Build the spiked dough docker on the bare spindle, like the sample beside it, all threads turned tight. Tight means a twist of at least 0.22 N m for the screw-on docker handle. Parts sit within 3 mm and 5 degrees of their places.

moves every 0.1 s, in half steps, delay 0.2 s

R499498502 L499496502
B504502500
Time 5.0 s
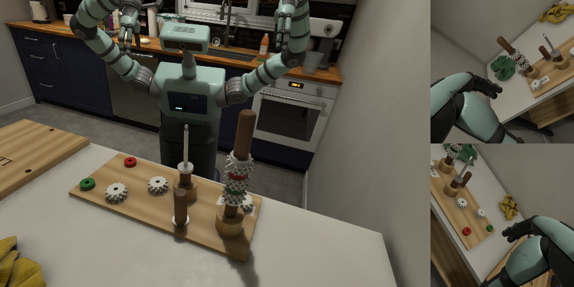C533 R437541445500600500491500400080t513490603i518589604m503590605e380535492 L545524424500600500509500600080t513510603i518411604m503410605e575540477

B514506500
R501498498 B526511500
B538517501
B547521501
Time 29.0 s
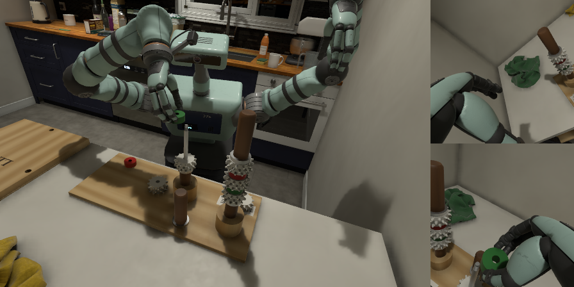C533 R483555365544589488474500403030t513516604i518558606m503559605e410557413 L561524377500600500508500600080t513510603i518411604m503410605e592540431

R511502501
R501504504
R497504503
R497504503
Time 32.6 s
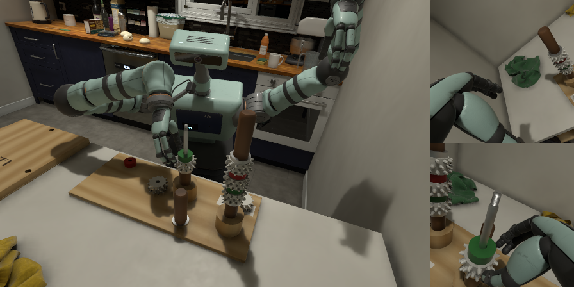C533 R482583366544589485474497404035t513516605i518563606m504563605e401573410 L562523378500600500508500600080t513510603i518411604m503410605e592540431

R456514513502488499500t500485500i500515500m500515500
R452542513502486499500t500486500i500513500m500513500
R457566509502484499500i500508499
R464568505502484501500e461572516
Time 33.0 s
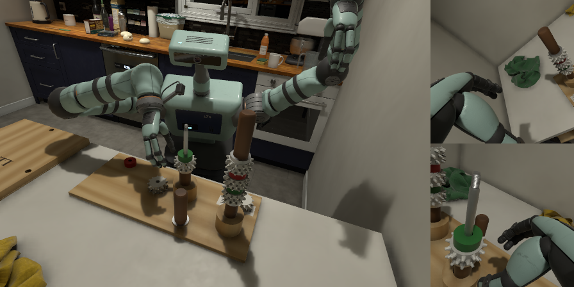C533 R475586368545589489480498402058t512504605i518576606m503575606e395576412 L561524377500600500508500600080t513510603i518411604m503410605e592540431

R473558500502488501500
R482540501502492501500
R489524504
R495510504500498500500
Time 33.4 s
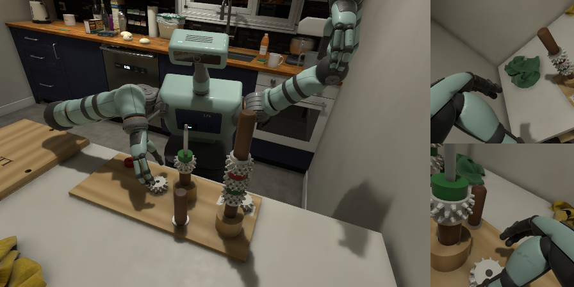C533 R468602368545589495490500400070t512498605i518581605m503580606e384591417 L561524377500600500508500600080t513510603i518411604m503410605e592540431

hold
hold
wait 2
R501496502
R502496501
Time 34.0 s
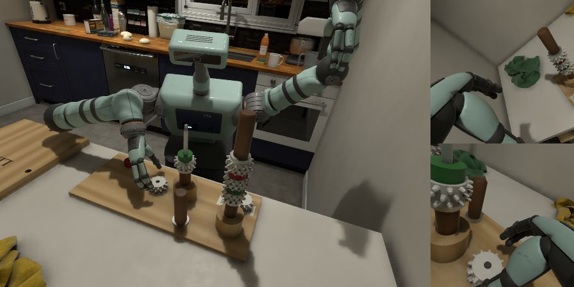C533 R467603369545589496491500400070t512498605i518581605m503580606e384592418 L561524377500600500508500600080t513510603i518411604m503410605e592540431

hold
hold
R505516503i500498501
R511534501t500503500i500496501m500497500
R509532501i500496500
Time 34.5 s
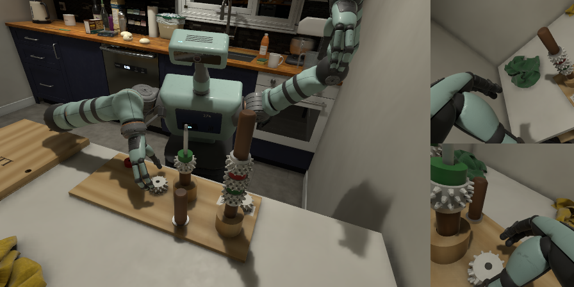C533 R468604368545589496491500400070t512498605i518581605m503580606e384593418 L561524377500600500508500600080t513510603i518411604m503410605e592540431

R503522503t500503500
R499510502i499500500
Rt500507500i500497500m500497499
Rt500499500i500499500m500500499
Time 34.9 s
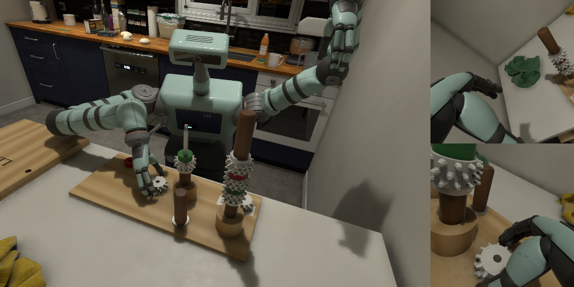C533 R469610368545589496491500400064t513501605i518576605m503577606e384596417 L561524377500600500508500600080t513510603i518411604m503410605e592540431

Rt500505500i500495500m500498500
Rt500500499i500498500m500497501
Rt500506500i500493500m500491501
Rt500510500i500491500m500489500
Rt500505500i500497500m500499499
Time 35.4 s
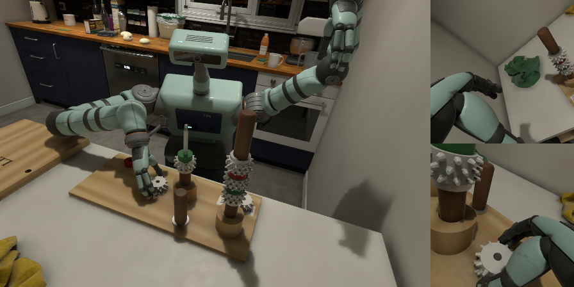C533 R469611368545589496491500400056t513505605i518573606m504575605e384596417 L561524377500600500508500600080t513510603i518411604m503410605e592540431

Rt501510499i500495499m500499499
Rt501517498i500491499m500496499
R501492502i500489499m500494499
R501472502t501518497i499487498m500492498
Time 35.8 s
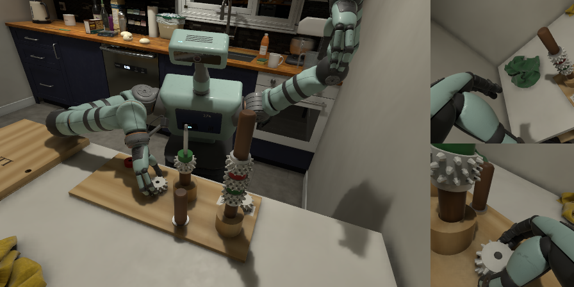C533 R469611368545589496491500400046t513510605i518568605m503570605e384596417 L561524377500600500508500600080t513510603i518411604m503410605e592540431

R502448501i499487498m500492499
R504426501
R508412500
R512406498
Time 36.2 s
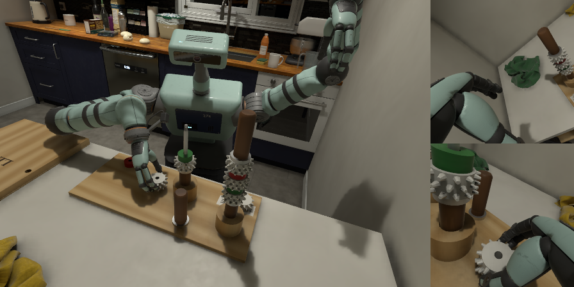C533 R469603368545589496491500400045t513510605i518568605m503568605e386590416 L561524377500600500508500600080t513510603i518411604m503410605e592540431

R513404496
R515406495
R517406493e543452485
R519408492e546454486
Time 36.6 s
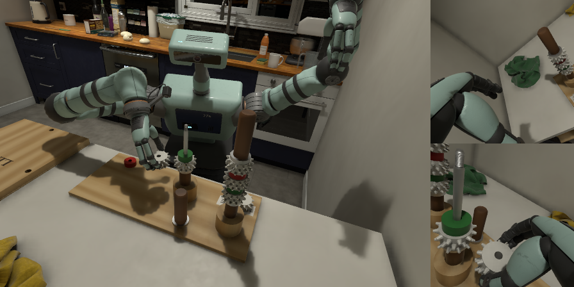C533 R472583367545589496491500400045t513510605i518567605m503568605e392576414 L561524377500600500508500600080t513510603i518411604m503410605e592540431

R520410490e548456487
R520420490e547458490
R519434492
R513452496
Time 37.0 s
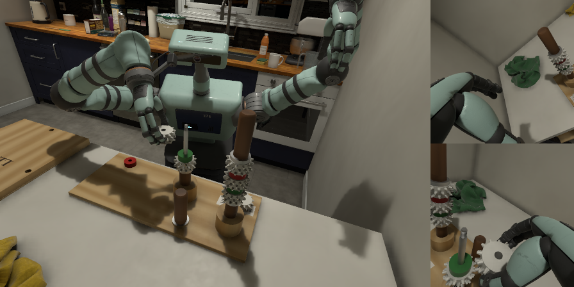C533 R476565365545589497492500400045t513510605i518567605m503568605e400568412 L561524377500600500508500600080t513510603i518411604m503410605e592540431

R508468498
R502482499
hold
hold
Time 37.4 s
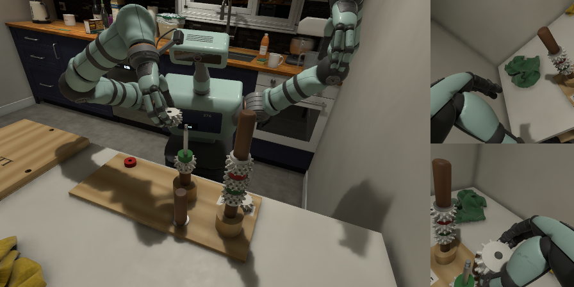C533 R479554363545589496491500400045t513510605i518567605m503568605e407561412 L561524377500600500508500600080t513510603i518411604m503410605e592540431

hold
hold
R523500508501500502500
R546502513501500504500
R541502512
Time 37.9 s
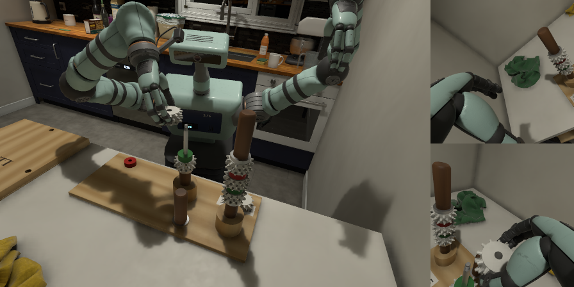C533 R480554363545589496491500400045t513510605i518567605m503568605e409560412 L561524377500600500508500600080t513510603i518411604m503410605e592540431

R526502509
R510502505498500501500
R499504504
R497504503
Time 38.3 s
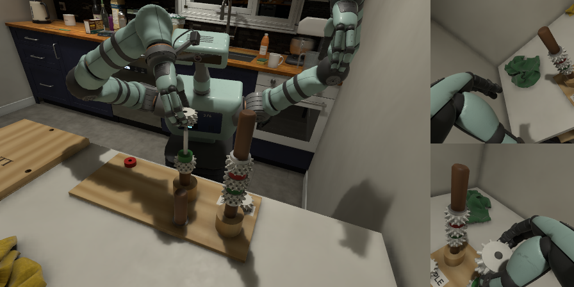C533 R488555365544590497491500400045t513510605i518567605m503568605e413559411 L562524377500600500508500600080t513510603i518411604m503410605e592540431

R499504502
R499504502
R499506502
R499510502
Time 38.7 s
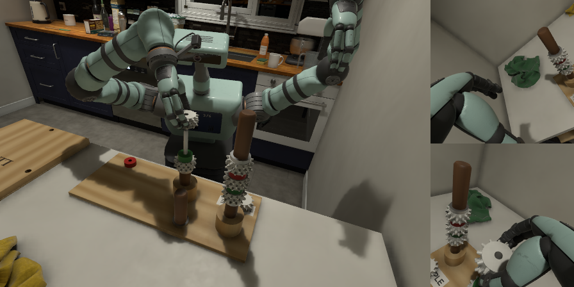C533 R488557365543590496491500400045t513510605i518567605m503568605e413559411 L561524377500600500508500600080t513510603i518411604m503410605e592540431

R497514503t500518497
R497518505
R499524502
R499532502
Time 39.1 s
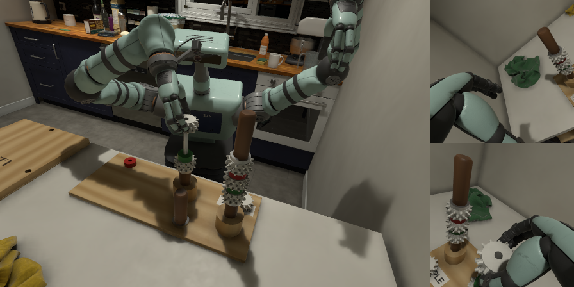C533 R488560365543590496491500400045t512510604i518567605m503568605e411562410 L561524377500600500508500600080t513510603i518411604m503410605e592540431

R497538503
R497548503
R499554502e490546486
R499538502e495536489
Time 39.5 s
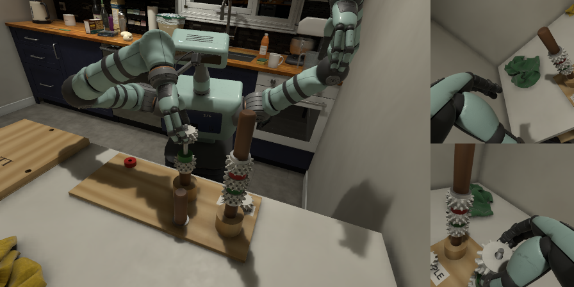C533 R488567365543590496491499400045t512510604i518567605m503568605e409565409 L561524377500600500508500600080t513510603i518411604m503410605e592540431

R499516502e499512496
Re501506498
hold
hold
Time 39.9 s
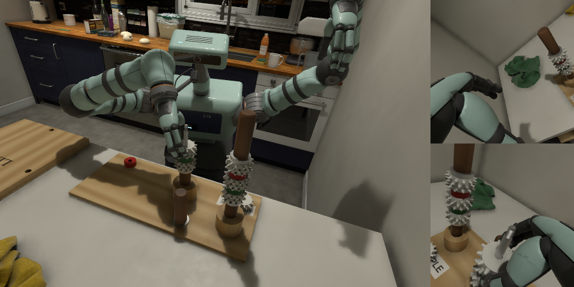C533 R488576365543590496491500400045t512510604i518567605m503568605e407571408 L561524377500600500508500600080t513510603i518411604m503410605e592540431

R498498501
hold
hold
hold
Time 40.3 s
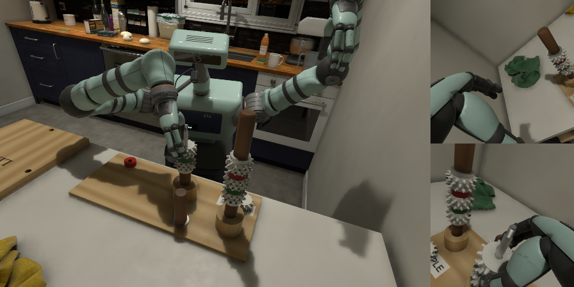C533 R488576365543590496491500400045t512510604i518567605m503568605e407571408 L561524377500600500508500600080t513510603i518411604m503410605e592540431

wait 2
R497498503500498500500t501509499i500494499m501497499
R497496503500496500500t499500500i500499500m500499500
R499496502500496500500t500499500i500501500m500501500
R495498504t500499500i500502500m500502500
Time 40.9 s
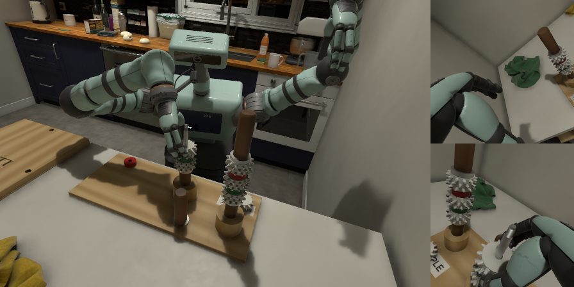C533 R488576365543590497492500400046t512509604i518567605m503568605e407572408 L561524377500600500508500600080t513510603i518411604m503410605e592540431

R473498506500498500500t500499500i500503500m500503500
R447500512501494502500t500498500i500503500m500503500
R425508523501488504500t500493500i500508500m500508500
R414520533500480506500t501493500i500508500
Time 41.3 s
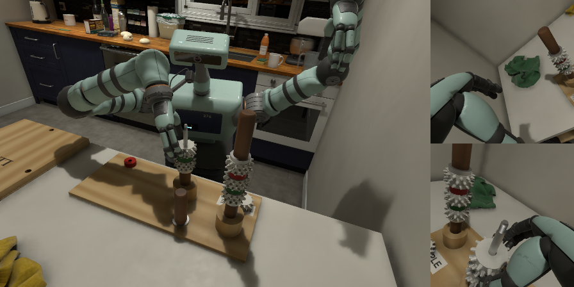C533 R484576365543590498495500400050t512508604i518570605m503571605e404572408 L562524377500600500508500600080t513510603i518411604m503410605e592540431

R419532542500476506500
R427542547500476506500
R432550550500474506500
R436556551502474506500e435556555
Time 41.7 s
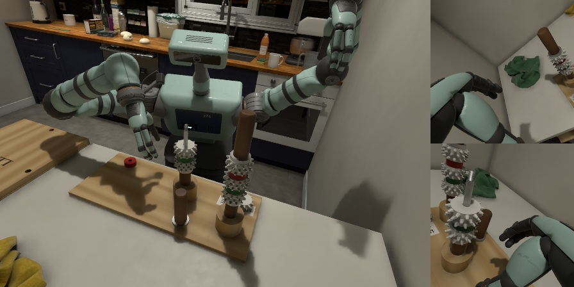C533 R466583373539592503510499400065t512501604i518578605m503578605e388579416 L561524377500600500508500600080t513510603i518411604m503410605e592540431

R437558548501474504500e443556559
R437554546501474502500e444550569
R443548545501476502500e454540568
R451538538502480501500
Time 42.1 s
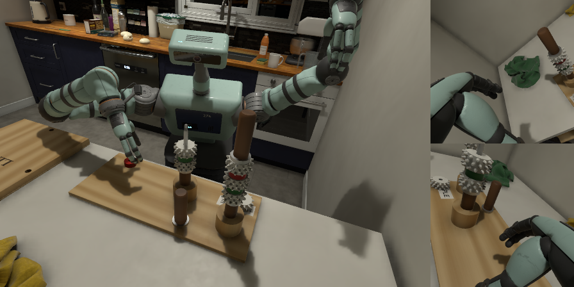C533 R452596384535593510529499404065t513500604i518579605m503578605e373590430 L561524377500600500508500600080t513510603i518411604m503410605e592540431

R465526529502486501500
R477516520501490502500
R488506510
hold
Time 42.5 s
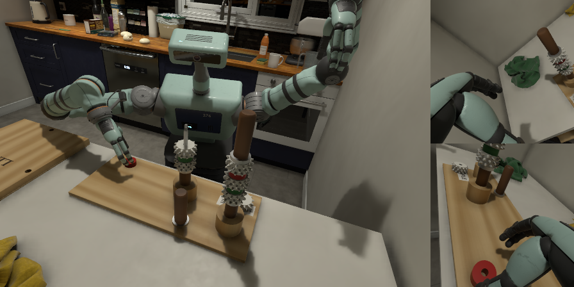C533 R442603391533593515541500409065t513500604i518579605m503578605e364596444 L561524378500600500508500600080t513510603i518411604m503410605e592540431

hold
hold
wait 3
R502496501
hold
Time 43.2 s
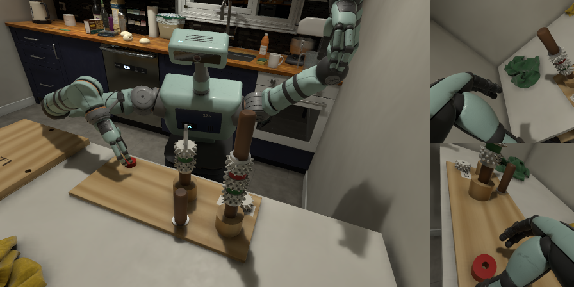C533 R441604392532593515542500409065t513500604i518579605m503578605e364596446 L561524377500600500508500600080t513510603i518411604m503410605e592540431

R501498502
hold
R501500504t500503500i500497500m500497500
R506516506t500505500i500494500m500495500
R511532507t500505500m500495500
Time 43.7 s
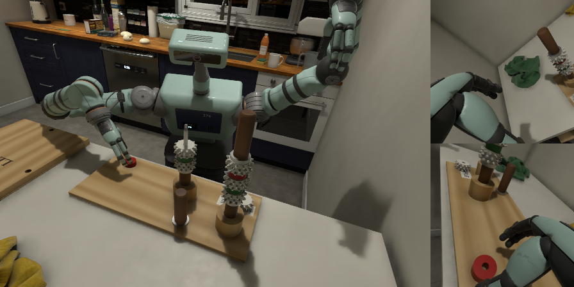C533 R442604392532593515542500409065t513500604i518579605m503578605e364596446 L561524377500600500508500600080t513510603i518411604m503410605e592540431

R506532505t500505500i500495500m500495500
R501522504t500501500i500499500m500499500
Rt500506500i500496500m500498500
R501500502t500502500i500498500m500498500
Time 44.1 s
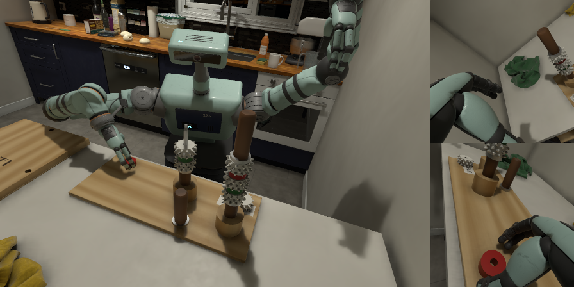C533 R443610392532593515543500409054t513505604i518573605m503573605e363599446 L561524377500600500508500600080t513510603i518411604m503410605e592540431

Rt500504500i500497500
Rt500510499i500493499m500495499
Rt500502500i500497500m500497500
Rt500505500i500495500m500492500
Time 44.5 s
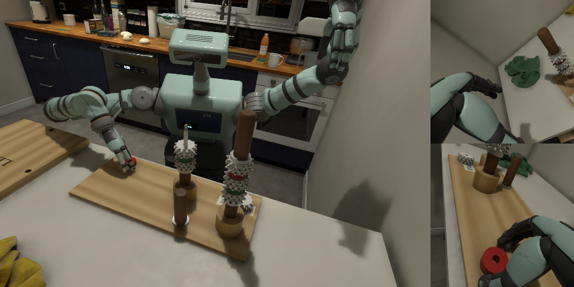C533 R443611392532593515542500409049t513509604i518570605m503572605e363600447 L561524377500600500508500600080t513510603i518411604m503410605e592540431

Rt500503500i500496500m500488500
Ri500495500m500488500
Rt500503500i500496500m500495500
Rt500499500i500496500m500496500
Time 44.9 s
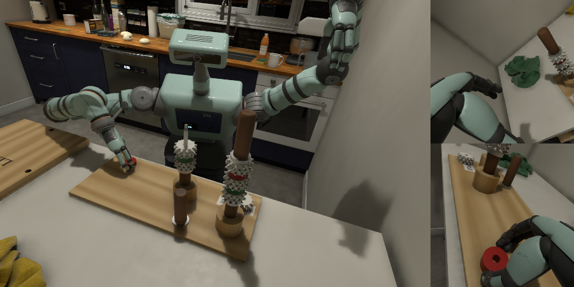C533 R443611392532593515542500409034t513516604i518563605m504563605e363600447 L561524377500600500508500600080t513510603i518411604m503410605e592540431

Rt500502500i500499500m500499500
Rt501509498i500496499m500497499
Rt501516497i500493499m500495499
Rt501516497i499491498m500494498
R501494502t501515497i499490498m500493498
